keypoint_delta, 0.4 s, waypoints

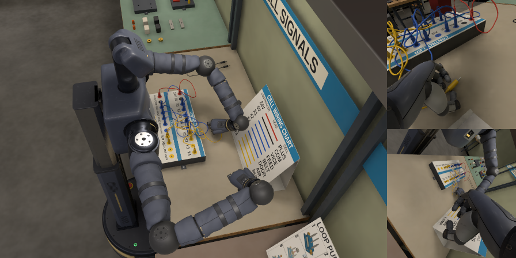R 178 1095 575, 21 96 16, -57 -1 82, 13, tips 18 27 107, 18 67 107, 7 43 74, -10 40 66, -22 39 60. L 139 1389 1097, 5 89 45, 99 0 -10, 13, tips 18 -27 106, 17 -67 107, 6 -43 74, -10 -40 66, -21 -40 59. Base. Camera 1385, 1 79 61, 100 -1 0

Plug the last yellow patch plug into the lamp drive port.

R500500500t500500500i500501500m500500500r500500500l500500500 L500502500492500501508500499t500495501i501507501m500500500r500500500l499500500 B500500500
